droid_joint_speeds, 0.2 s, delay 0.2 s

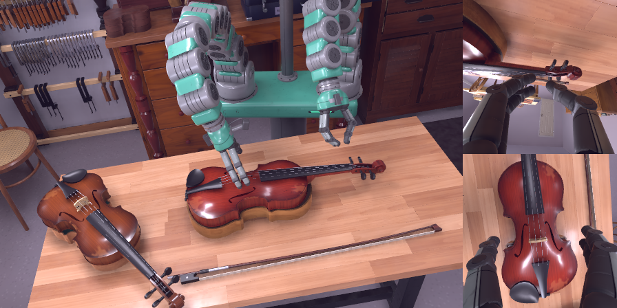R joints 10 14 -6 11 30 31 -12, 711 -95 165, 3 35 -94, 97 20 11, 126, tips 0 -75 145, 12 74 147, -12 73 147. L joints -15 0 -5 32 -34 7 -20, 577 182 144, 60 21 -77, -39 92 -5, 16, tips 0 18 146, 12 -15 147, -12 -15 147. Camera 1527 83 969, -72 -17 -67, -14 98 -11

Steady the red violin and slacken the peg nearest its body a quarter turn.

[-0.03, -0.01, 0.00, 0.04, 0.03, -0.04, -0.09, 0.00, 0.000, 0.000, 0.000, 0.000, 0.000, 0.000, 0.000, 0.000, 0.000, 0.07, -0.02, -0.04, 0.04, -0.07, -0.08, -0.08, 0.90, 0.000, -0.005, -0.001, 0.000, 0.000, 0.000, 0.000, 0.000, 0.000]
